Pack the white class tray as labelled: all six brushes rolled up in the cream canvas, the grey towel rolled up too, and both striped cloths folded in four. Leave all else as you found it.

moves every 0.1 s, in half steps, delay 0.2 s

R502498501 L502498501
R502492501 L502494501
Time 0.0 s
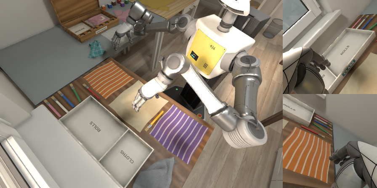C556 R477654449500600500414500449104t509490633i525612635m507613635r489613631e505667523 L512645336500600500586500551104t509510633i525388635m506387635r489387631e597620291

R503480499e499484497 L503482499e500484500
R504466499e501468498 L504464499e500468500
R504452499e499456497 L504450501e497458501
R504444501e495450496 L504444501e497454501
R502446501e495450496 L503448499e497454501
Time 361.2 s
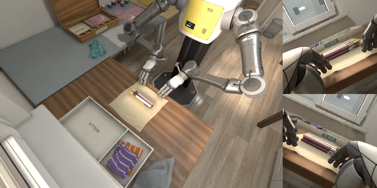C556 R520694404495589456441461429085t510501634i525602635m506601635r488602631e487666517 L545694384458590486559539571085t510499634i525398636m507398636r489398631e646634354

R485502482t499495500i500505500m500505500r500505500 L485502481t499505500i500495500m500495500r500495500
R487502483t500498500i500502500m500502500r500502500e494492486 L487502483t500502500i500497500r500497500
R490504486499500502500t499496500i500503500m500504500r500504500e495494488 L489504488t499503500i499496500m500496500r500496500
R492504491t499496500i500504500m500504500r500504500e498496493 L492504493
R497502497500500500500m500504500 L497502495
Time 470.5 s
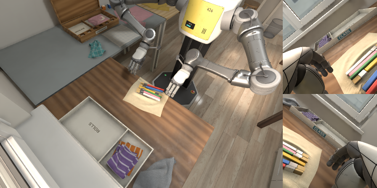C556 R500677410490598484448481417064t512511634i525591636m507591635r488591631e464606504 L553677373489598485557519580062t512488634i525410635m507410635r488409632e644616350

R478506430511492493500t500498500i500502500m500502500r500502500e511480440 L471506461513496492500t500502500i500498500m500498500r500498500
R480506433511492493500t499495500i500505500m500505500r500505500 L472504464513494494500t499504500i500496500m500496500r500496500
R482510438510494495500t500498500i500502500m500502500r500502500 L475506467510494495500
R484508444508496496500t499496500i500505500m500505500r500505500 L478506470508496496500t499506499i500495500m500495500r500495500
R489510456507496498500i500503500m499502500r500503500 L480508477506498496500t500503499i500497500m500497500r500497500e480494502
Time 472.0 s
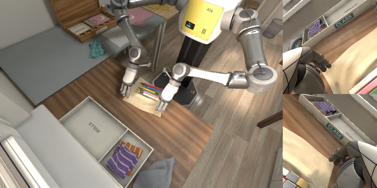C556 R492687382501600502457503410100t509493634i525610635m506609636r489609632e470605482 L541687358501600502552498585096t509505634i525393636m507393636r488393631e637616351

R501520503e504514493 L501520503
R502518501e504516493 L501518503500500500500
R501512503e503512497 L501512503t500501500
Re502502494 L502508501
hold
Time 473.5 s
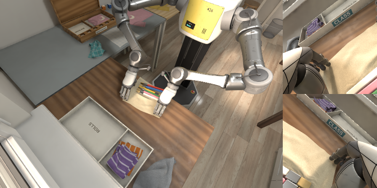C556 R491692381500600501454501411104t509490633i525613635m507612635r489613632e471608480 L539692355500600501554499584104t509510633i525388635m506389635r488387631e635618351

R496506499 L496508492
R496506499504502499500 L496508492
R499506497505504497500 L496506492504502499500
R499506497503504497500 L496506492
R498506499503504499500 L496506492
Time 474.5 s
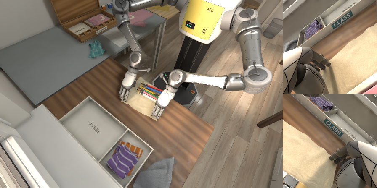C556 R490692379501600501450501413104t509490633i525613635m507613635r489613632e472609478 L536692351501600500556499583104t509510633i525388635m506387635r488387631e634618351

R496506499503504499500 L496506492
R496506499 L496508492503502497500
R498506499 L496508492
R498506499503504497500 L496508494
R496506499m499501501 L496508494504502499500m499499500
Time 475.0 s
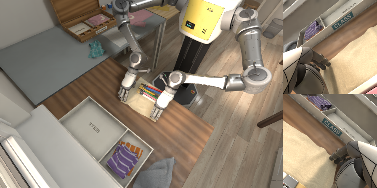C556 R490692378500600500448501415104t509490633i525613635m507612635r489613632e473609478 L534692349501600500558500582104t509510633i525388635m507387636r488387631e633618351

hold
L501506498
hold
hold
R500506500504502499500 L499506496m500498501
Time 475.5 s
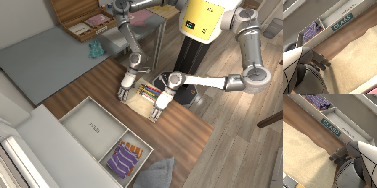C556 R489692377501600500447501415104t509490633i525613635m506612635r489613632e473609477 L533692348500600500558500581104t509510633i525388635m506388635r488387631e633618351

R498506499504504499500 L498506493503502497500
R498506499503504497500m500502500 L496506492
R498506499503504497500 L496508494m500497500
R498506499503504497500 L496508492503502499500e489492501
R499506497503504499500 L496508492e489492501
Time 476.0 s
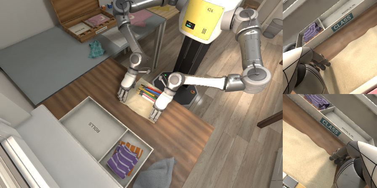C556 R489692377501600501445501417104t509490633i525613635m506613635r489613632e473609476 L532692347501600500559499581104t509510633i525388635m506388636r488387631e632617352

R498506499503504499500m500501501 L496506492505502497500e491498501
R498506499503504499500 L496506494505502497500e493504502
R498506499503504497500m500500501 L496506492
R496506499503504497500 L496506492503502499500
R496508499503504499500 L494506492
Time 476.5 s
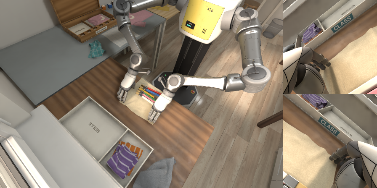C556 R489692376500600501442501419104t509490633i525613635m507613635r489613632e474610475 L531692345501600501561499580104t509510633i525388635m506387635r488387631e631616352

R498508499503504499500 L494506494503502497500
R498506499503504497500 L496506494503504497500
R498506499503504497500m499501500 L496506494
R498508499503504497500 L496506492m501499501
R498508499503504497500 L494506492504502499500
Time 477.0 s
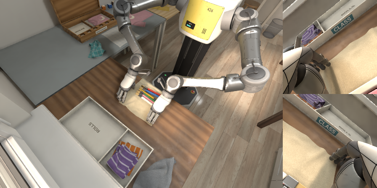C556 R488692375500600501439501421104t509490633i525613635m507613636r489613632e474610474 L529692343501600500562499578104t509510633i525388635m506387635r488387631e631616352

R498506499503504499500 L494506494m500499501
R498506499503504499500 L496506494503502497500
L499508497503502497500
R499506502503502497500
Rm499500501 L502508501
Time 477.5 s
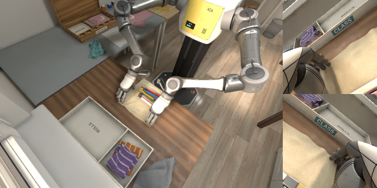C556 R488692374500600501437501422104t509490633i525613635m506613635r489613632e475611473 L528691341501600500564499577104t509510633i525388635m507388636r488387631e630616352

Lm500498500
R499504504t500501501i500498501m500498501r500498500 L502504501t500499500i500501500m500499500r500501500
R498488506501500498500 L504488501503500499500i500501501m500499500
R498468506500500500500t501504500i500496500m500498500 L506470502t500497501i500503501m500501500r500503500
R502456507499500502500t500501500i500499500m500500499r500497500 L508456502500500500500t500497501m500501500r500504500
R503456511t500507502i500498501m500499500r500495500e496472505 L513454506497500501500t500492502i499506501m500502500r500506500e508472494
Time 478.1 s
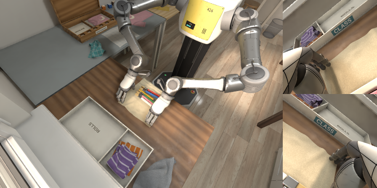C556 R487690374501600501437501423104t509491633i525611635m506612636r489611632e474609474 L528690340501600501564499577104t509509633i525389635m507387636r488388631e631614351

R502460513t500499500i500499500m500499500r500500499e496472507 L517460506497500503500t500499500i500501500r500502500e514474494
R501466515t500501500i500495500m500496500r500499500e494478511 L522466505497502503500t500498500i500503500m500504500r500503500
R500470521t501503500m500496500r500496500e492480518 L533470502497506501500t500499499i500503499m500505500r500504500
R500472527500500500500t501508500i500497500m500494500e490480518 L543470503497508501500t501496500m500506500r500505500
R499472535i500496500m500495500r500495500 L555470505497510503500i500504500m500505500r500506500
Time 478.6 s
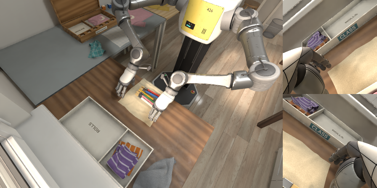C556 R488680377500600500437500423097t509494634i524605636m506609635r489608631e472602478 L532680341499600498565502576095t510504634i525395636m507391635r488394631e638608349

R500472540t501505499i500494500m500494500r500494500 L565470506497510503500t501496500i500505500m500506500r500506500
R499478544i500492500m500493500 L573476507497512503500t501494500i500506500m500507500r500506500
R497480547500500500500t501505500i500496500r500495500 L580478507499514504500t501491500i500505500m500509500r500506500
R497484554t501508500i500495500m500493500r500493500 L586480507499516504500t502491500i500505500m500510500r500506500
R497486554t501504500r500495500 L586482507497516501500t501492500i500505500m500505500r500506500
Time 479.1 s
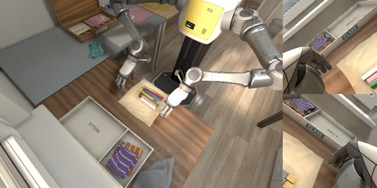C556 R487673387500600500436500423078t511504634i524597636m506599635r489599631e468597488 L549673342495600495572507569079t511496634i525403635m507401635r488404631e659602349

R499492535t501504500i500496500m500495500r500495500 L555490505498512499500t500498500i500505500m500505500
Rt501504500i500496500m500495500r500495500 L520498502500504500500t500498500i500505500
Ri500496500r500496500 Lt500495500
Rt500506500i500497500 Lt500501500i500501500
R501498503t500501500i501500500 Lt500501500i500501500m500501500
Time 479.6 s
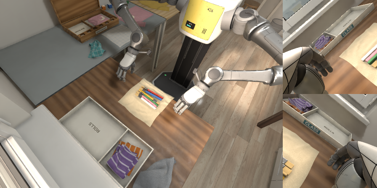C556 R487671396500600500436500423063t512512634i524591636m506591635r489590631e466595494 L563670343493600494578509562062t512488634i525411635m506411635r488410631e673599351

Ri500499500 Lt500501500
R503496505 L501496504
Ri500499500
R501498503
hold
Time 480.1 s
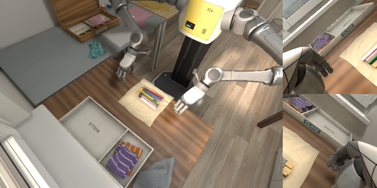C556 R487671396500600500436500423059t512513634i524589636m506589635r489589631e466595495 L563670343493600494578509562060t512488634i525412635m506411635r488410631e673599351

hold
R527500494t500498500i500502500m500501500r500502500
R551504485e511506459
R559506481499500502500t499495500i500505500m500505500r500505500e516512451 L502498501
R557506481t500498500i500501500m500501500r500501500e515512452
R554508482t499496500i500503500m500503500r500503500e515512454
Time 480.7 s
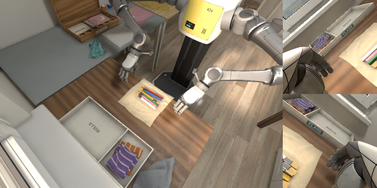C556 R493672394500600500436500423062t512512634i525590636m506590635r489591631e468596488 L563670343493600494578509562060t512488634i525412635m506411635r488410631e672599351

R550508482498500499500t500498500
R545508483497500501500t499495500i500505500m500505500r500505500
R541508484t500499500i500501500m500502500r500501500
R538510485t499496500i500504500m500504500r500504500 L501498503
R537512484t500498500i500502500m500502500r500502500
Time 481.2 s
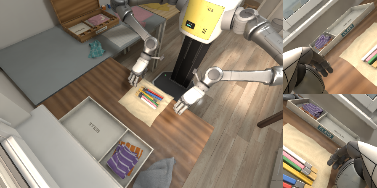C556 R507674388499600499436498423073t511506634i525596636m506596635r489596631e472600477 L563670343493600494578509562060t512488634i525412635m506411635r488410631e672599351

R535512484t499495500i500505500m500505500r500505500e520516464
R535514484497500501500t500498500i500502500m500502500r500502500e519512466
R533516483t499496500i500504500m500504500r500504500
R530516485m500502500
R525512487t499495500i500505500m500505500r500505500
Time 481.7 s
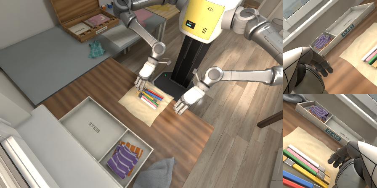C556 R517678383498600498436497423082t511502634i525600636m506600635r489601632e477604468 L563670343493600494578509562060t512488634i525412635m506411635r488410631e673599351

R522516490t500498500i500502500m500502500r500502500
R516516495t499496500i500504500m500505500r500505500
R509516497t499494500i500504500m500507500r500507500
R504516499t499493499i500507499m500508500r500508500
R502516501
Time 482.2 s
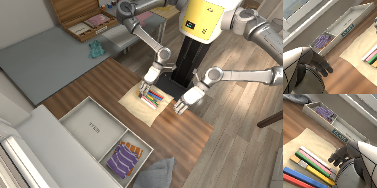C556 R523683380498600498436497423094t510496634i525606636m506606636r489607632e481609464 L563670343493600494578509562060t512488634i525412635m506411635r488410631e673599351

R501516503
R501518503
R499518502e503508497
R499514502
R499508502
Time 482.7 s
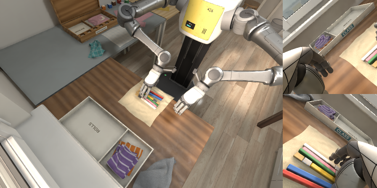C556 R523688379498600498436497423104t509490633i525612635m506613636r489614632e482612463 L563670343493600494578509562060t512488634i525412635m506411635r488410631e673599351

R499506502
R497502501
R496500499
R492500493
R489500490
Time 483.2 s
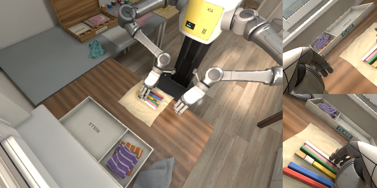C556 R523690379498600498436497423104t509490633i525612635m506613635r489614632e482613463 L563670343493600494578509562060t512488634i525412635m506411635r488410631e673599351

R487500487
R487498487
R489498488
R490498491
R492498493
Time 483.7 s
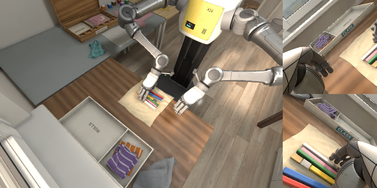C556 R520690375498600498436497423104t509490633i525612635m506613635r489614632e482613462 L563670343493600494578509562060t512488634i525412635m506411635r488410631e673599351

R495496496m500499500r500499500
R498492499
R499488504t500502501i500498501m500498500r500498500
R502480507
R503474509t501503501i500497501e495478503
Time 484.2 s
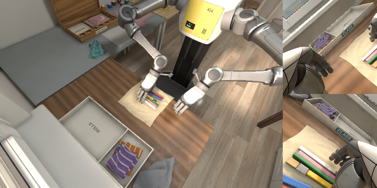C556 R519689373498600498436497423104t509490633i525612635m506612635r489613632e482612462 L563670343493600494578509562060t512488634i525412635m506411635r488410631e673599351

R503468509501500498500t500501500i500501500r500498500
R505468512t500507501i500498500m500498500
R503478509t500499500i500502500m500499500r500500499
Rt500501500i500499500r500499500
Rt500498499m500499500
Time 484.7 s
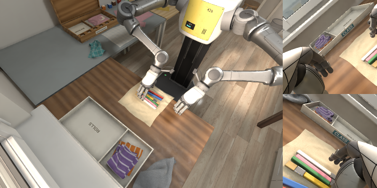C556 R520683375499600498436498423097t510496634i525609636m506610635r489610632e481607463 L563670343493600494578509562060t512488634i525412635m506411635r488410631e673599351

Rr500499500
hold
hold
R499498502
R497500501
hold
